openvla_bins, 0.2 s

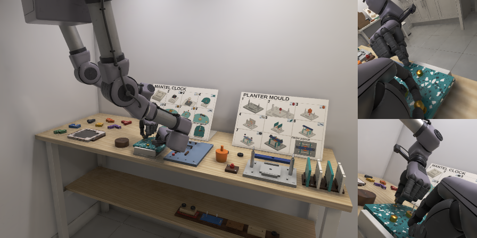R -101 115 1172, -40 57 71, -5 -79 61, 0, tips 14 41 125, 21 51 126, 5 43 69, -11 41 62, -27 38 56. L -171 97 1270, -14 98 15, -59 -20 78, 3, tips 16 -33 108, 22 -56 109, 5 -45 63, -12 -43 55, -28 -40 51. Base. Camera 511, 2 -96 -28

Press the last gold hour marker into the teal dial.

128 128 128 128 128 128 0 128 128 128 128 128 128 128 128 127 128 128 127 128 128 127 128 128 128 128 128 128 0 128 128 128 128 128 128 128 128 128 128 128 128 128 128 128 128 128 128
